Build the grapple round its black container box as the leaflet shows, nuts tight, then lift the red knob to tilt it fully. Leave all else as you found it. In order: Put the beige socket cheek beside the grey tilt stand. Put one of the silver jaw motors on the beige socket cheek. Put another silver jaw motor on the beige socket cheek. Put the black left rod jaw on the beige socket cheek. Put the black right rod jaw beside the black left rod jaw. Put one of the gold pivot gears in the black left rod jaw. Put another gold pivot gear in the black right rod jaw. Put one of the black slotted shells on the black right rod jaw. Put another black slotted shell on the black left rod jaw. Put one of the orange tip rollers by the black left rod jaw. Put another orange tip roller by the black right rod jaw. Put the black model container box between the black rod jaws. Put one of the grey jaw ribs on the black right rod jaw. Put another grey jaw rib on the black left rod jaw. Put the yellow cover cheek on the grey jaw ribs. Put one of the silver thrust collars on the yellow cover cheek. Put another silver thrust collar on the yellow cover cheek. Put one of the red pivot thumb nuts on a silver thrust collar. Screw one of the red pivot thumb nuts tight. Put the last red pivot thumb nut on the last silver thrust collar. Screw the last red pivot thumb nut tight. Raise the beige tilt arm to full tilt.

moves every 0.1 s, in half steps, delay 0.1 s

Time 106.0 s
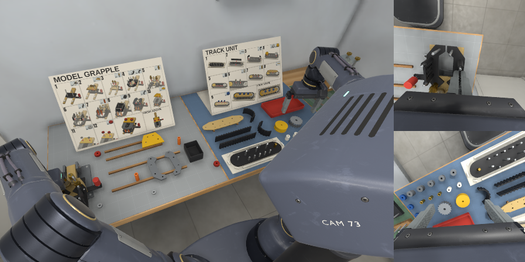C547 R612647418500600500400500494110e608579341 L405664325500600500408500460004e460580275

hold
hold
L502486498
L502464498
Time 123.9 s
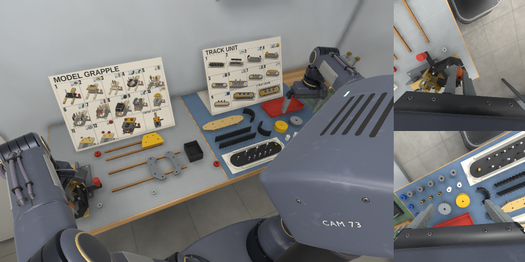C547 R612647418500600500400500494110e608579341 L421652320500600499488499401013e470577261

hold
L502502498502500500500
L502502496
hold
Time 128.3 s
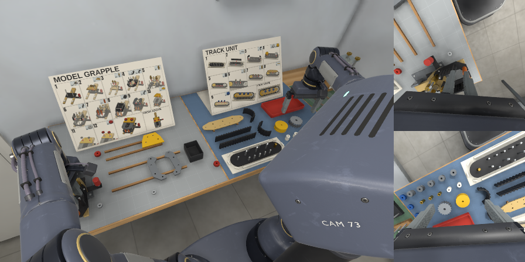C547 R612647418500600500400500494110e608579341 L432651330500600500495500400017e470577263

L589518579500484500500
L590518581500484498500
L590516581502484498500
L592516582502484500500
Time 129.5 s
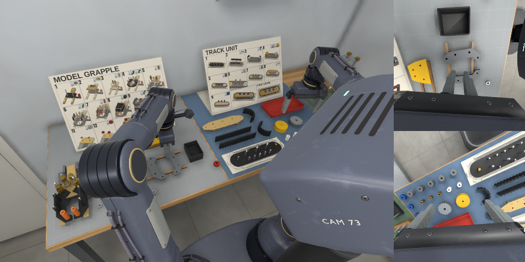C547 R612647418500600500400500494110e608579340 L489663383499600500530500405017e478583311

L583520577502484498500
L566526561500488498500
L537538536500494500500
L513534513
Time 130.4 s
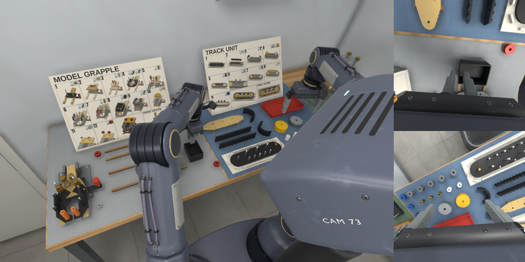C547 R612647418500600500400500494110e608579340 L506672399500600500540500408017e487591326

L496498498
L496498496
L496498496
hold
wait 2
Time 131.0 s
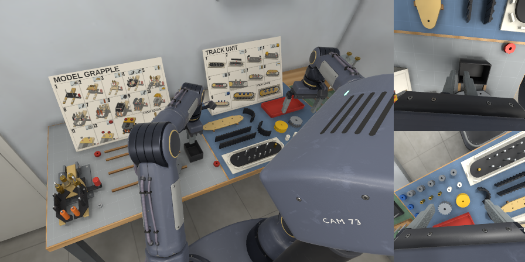C547 R612647418500600500400500494110e608579340 L506672398500600500540500408017e487591326

L496514498
L494530497
L494532495
L496524496502502500483
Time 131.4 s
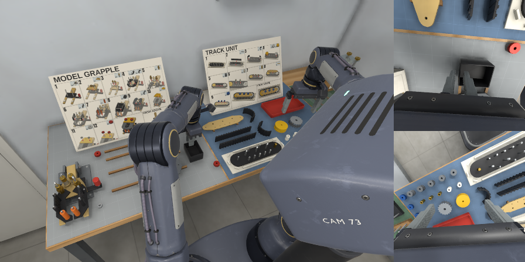C547 R612647418500600500400500494110e608579340 L505678398500600500539500408017e487592327

L498512498
hold
L500498498
hold
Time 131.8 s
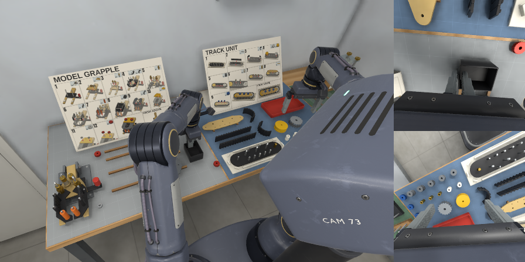C547 R612647418500600500400500494110e608579340 L505679398499600500539500408003e487592327

hold
L498494498
L494474495
L485452488e484488482
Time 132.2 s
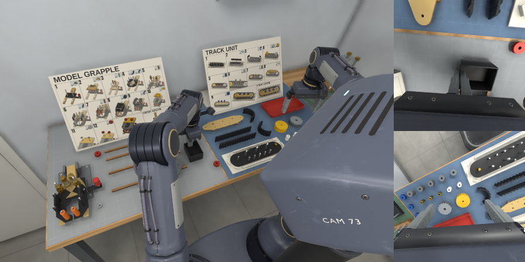C547 R612647418500600500400500494110e608579340 L504677398499600500539501408002e486592326

L459444470
L428448453
L407456441
L402462434
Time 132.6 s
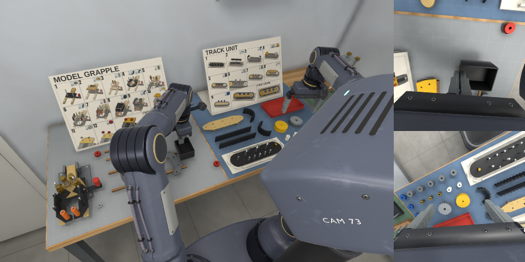C547 R612647418500600500400500494110e608579340 L490666389500600501539501408002e478585314

L402466434
L400464434498498500500
L404466436
L400466434
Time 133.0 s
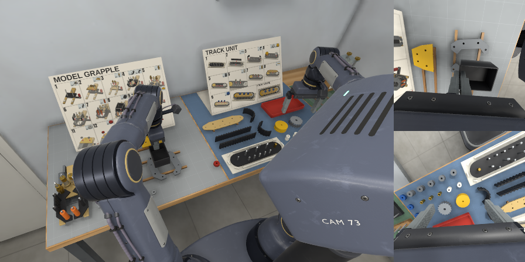C547 R612647418500600500400500494110e608579341 L466657373500600500540500408002e470581299

L400466434
L404464436
L404464436
L402466436
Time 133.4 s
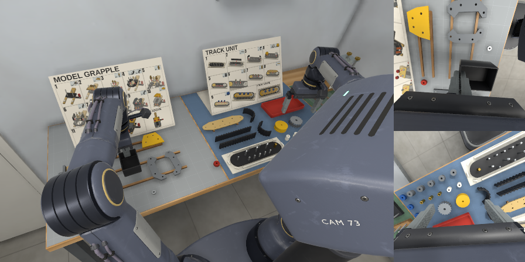C547 R612647418500600500400500494110e608579341 L444650359500600500540500408002e466579286

L404468436
L400466434
L404466436
L406468438
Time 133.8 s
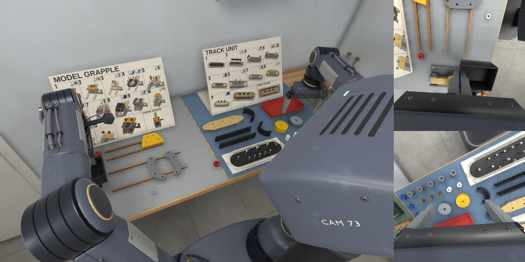C547 R612647418500600500400500494110e608579341 L425644347500600500540500408002e464579279

L411484443
L428506453
L457530470
L485546488
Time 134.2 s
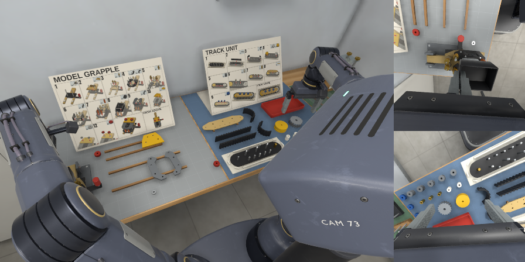C547 R612647418500600500400500494110e608579341 L410645337500600500540500408002e462580279

L498550498
L502544498
L502524498
hold
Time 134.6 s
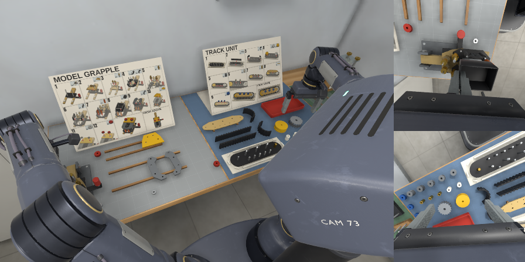C547 R612647418500600500400500494110e608579341 L410654337500600500540500408002e461580280

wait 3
L502498500
L504498500
hold
hold
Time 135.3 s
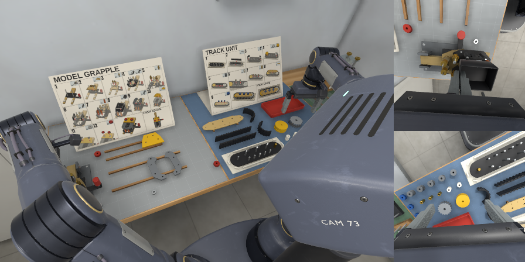C547 R612647418500600500400500494110e608579341 L410654337500600500540500408002e461580280

hold
L498500496497500510500
L498502496492500519500
L500504498494500516500
L500508498
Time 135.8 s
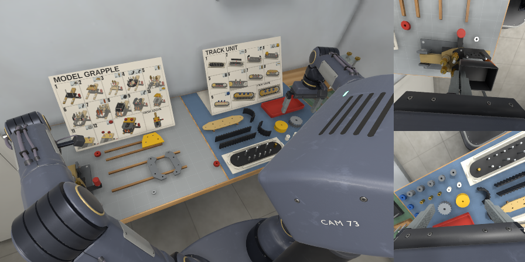C547 R612647418500600500400500494110e608579341 L410654337490599496540500408002e463579279

L502506498
L506502499500500498500
L504502500503500494500
L500502498503500490500
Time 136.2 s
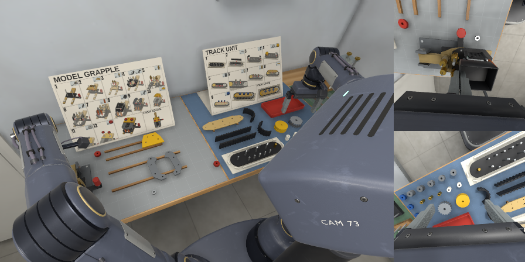C547 R612647418500600500400500494110e608579341 L410655337492600497540500408002e463579279

L498504498505500488500
L498504498505500488500
L498502498505500492500
hold
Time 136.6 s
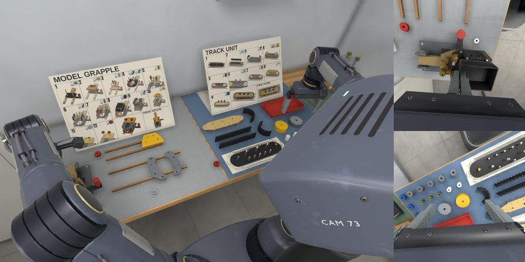C547 R612647418500600500400500494110e608579341 L410656337500600500540500408002e461580280

hold
hold
L500522498
L500542498500500500500
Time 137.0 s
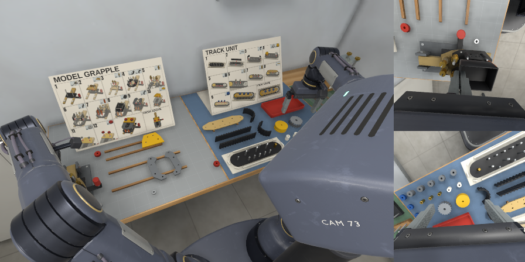C547 R612647418500600500400500494110e608579341 L410657337500600501540500408002e461580280

L500544498
L500532498
L500514498
L500502498
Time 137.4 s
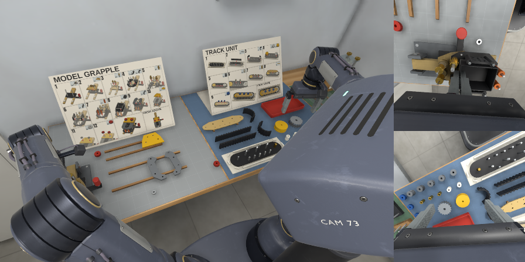C547 R612647418500600500400500494110e608579341 L410665337500600500540500408002e460581282

hold
hold
L500502498500500500511
hold
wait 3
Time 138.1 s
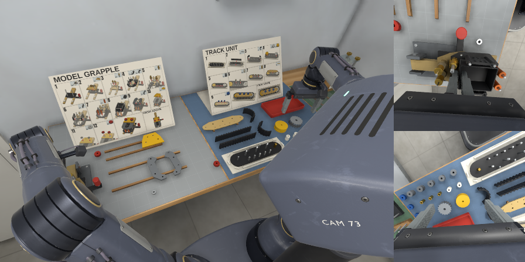C547 R612647418500600500400500494110e608579341 L410666337500600500540500408013e459581282

hold
L500482498
L500456498
L502430498
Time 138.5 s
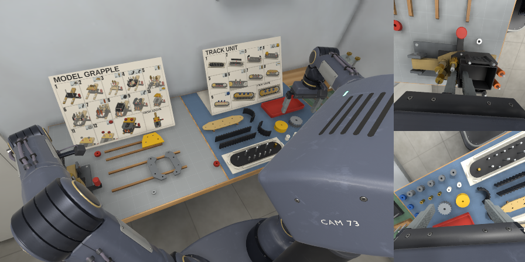C547 R612647418500600500400500494110e608579341 L409661337500600500540500408013e460581281

L504416498
L523428510500512500529
L559458530500530500500
L590492545500546500500
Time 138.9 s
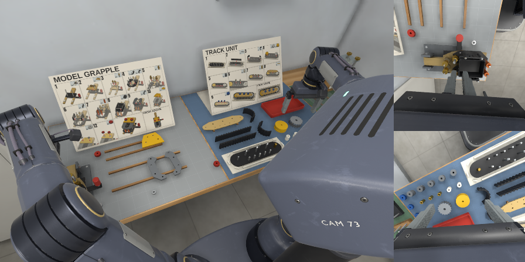C547 R612647418500600500400500494110e608579341 L416647340500600500529500404017e463579278

L603518551500552500500
L605532553500554500500
L609534555500556500500
L609534553500556500500
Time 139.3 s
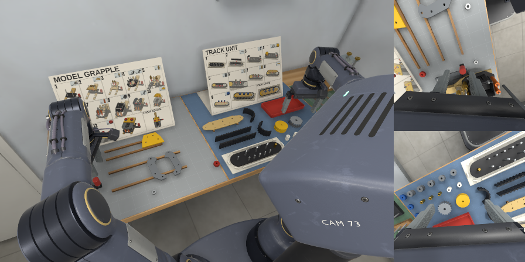C547 R612647418500600500400500494110e608579341 L439653352499600500488500401042e465578280

L607534553500554498500
L611534553500554498500
L609534553500554500500
L607534553500554500500e502512559
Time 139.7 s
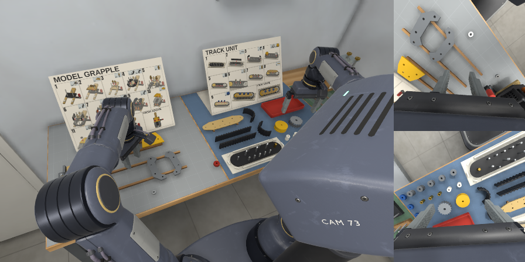C547 R612647418500600500400500494110e608579341 L466662366499600499444499417042e467579289

L607534553500554498500
L601532552502554498500
L594532548502554498500
L575536536500542498500
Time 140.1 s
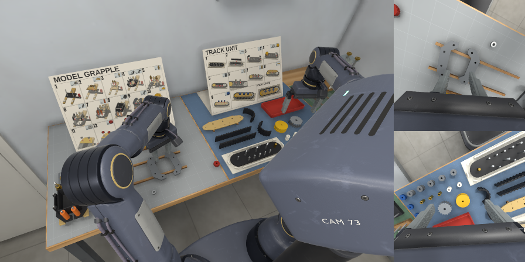C547 R612647418500600500400500494110e608579340 L486668376500600500418500442042e469583304

L542544520502520500500
L520538506
hold
hold
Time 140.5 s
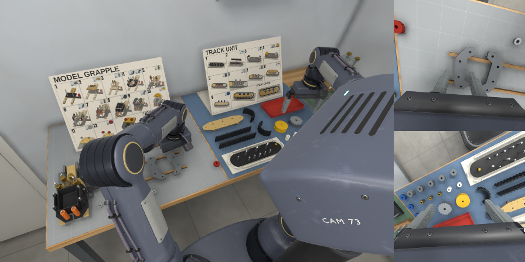C547 R612647418500600500400500494110e608579340 L492675379500600500413500450042e471585310

L498498498
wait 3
L498500498
hold
hold
L498498498
hold
L498500498
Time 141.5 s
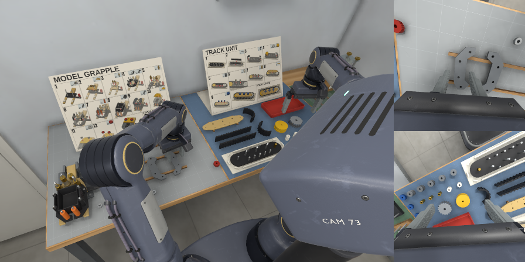C547 R612647418500600500400500494110e608579341 L491676379500600500414500450042e470585310

L498512498
L496526498
L496528498
L498522498500500500460
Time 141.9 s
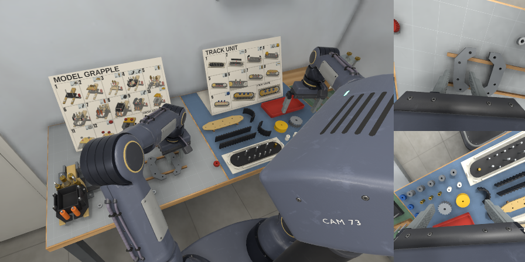C547 R612647418500600500400500494110e608579341 L491681379500600500413500450042e470586312

L500512498500500500460
L500504498500500500460
L498498498500500500464
L498498498
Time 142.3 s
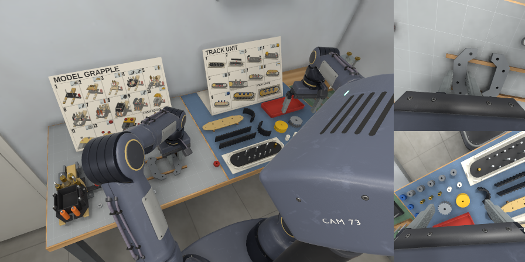C547 R612647418500600500400500494110e608579340 L491682379500600500413500450027e470587313

hold
L500494498
L496476496
L487456489
L459448470500502500500
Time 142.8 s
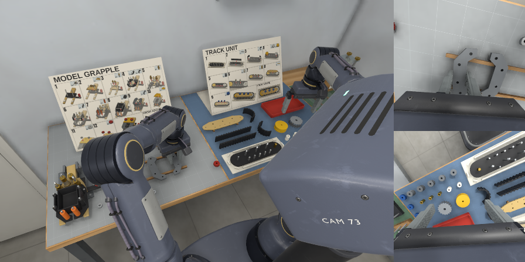C547 R612647418500600500400500494110e608579340 L490678379500600500413500450027e470585309

L430448453500504500500
L415452443500504500500
L410458439498504500500
L408460437498504500500
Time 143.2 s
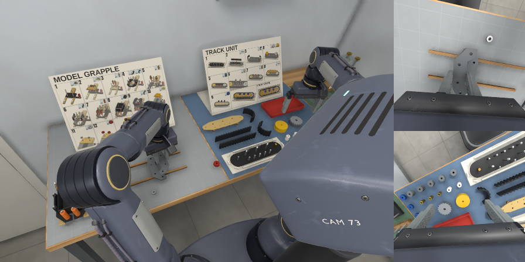C547 R612647418500600500400500494110e608579341 L475667369500600501412500452027e465581293

L408460437500504500500
L406458436500504500500
L406458436500504500500
L409460441500504502500
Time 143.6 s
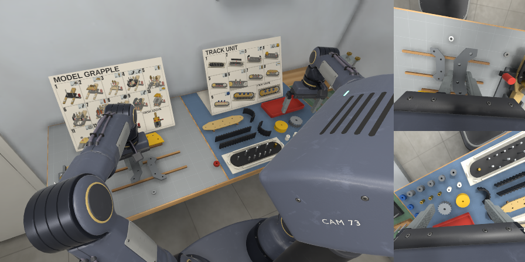C547 R612647418500600500400500494110e608579341 L452658353501600501410501455027e464579278

L410460439498504502500
L408460437498504500500
L410462439500504500500
L411474441500504502500
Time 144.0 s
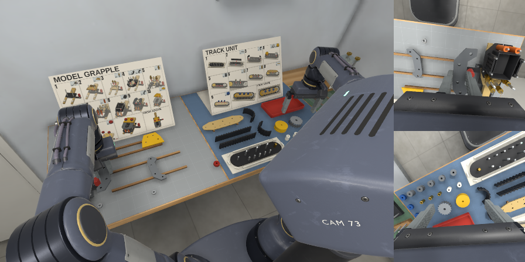C547 R612647418500600500400500494110e608579341 L434650342501600500409501458027e465578270

L423490448500504502500
L453514467
L483532486
L496526496
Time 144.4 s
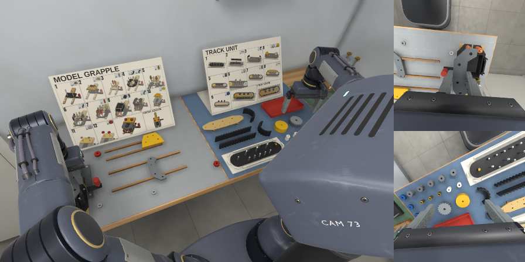C547 R612647418500600500400500494110e608579341 L420651333500600500408500460027e465578269

hold
hold
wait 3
L502498500
hold
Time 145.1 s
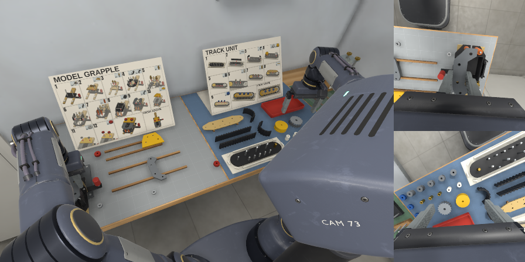C547 R612647418500600500400500494110e608579341 L420653333500600500408500460027e465578270

hold
hold
L502502498
L504506500
L502510500
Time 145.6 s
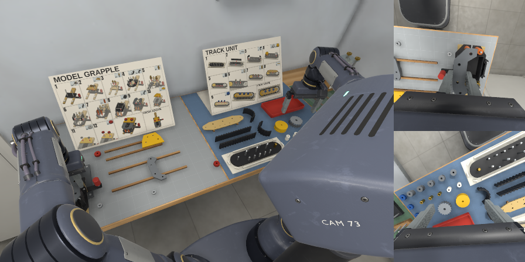C547 R612647418500600500400500494110e608579341 L421653333500600500408500460027e465578270

L502512498
hold
hold
L500504498
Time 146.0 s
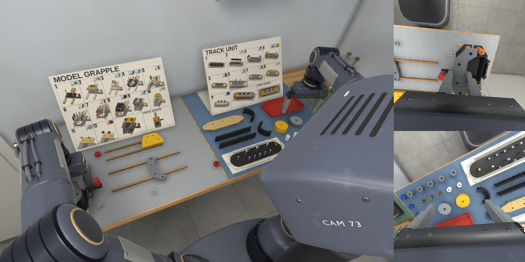C547 R612647418500600500400500494110e608579341 L421654333499600501408500460027e465578270

hold
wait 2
L498502496
hold
L501502494
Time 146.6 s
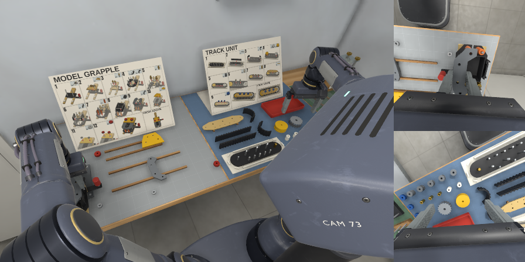C547 R612647418500600500400500494110e608579341 L421654333500600501408500460027e465578270

L502502496
L504502496
L504500500
L504498502
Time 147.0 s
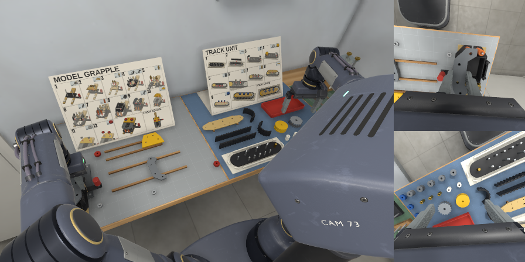C547 R612647418500600500400500494110e608579341 L421655333499600500409500459027e465578270

L504498502500500498500
L502498502
L500498502
L500498500
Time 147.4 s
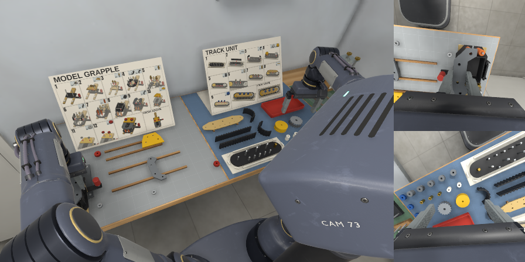C547 R612647418500600500400500494110e608579341 L421655333500600499409500459027e464578270

hold
L500498498
L500500498
hold
L502502500
hold
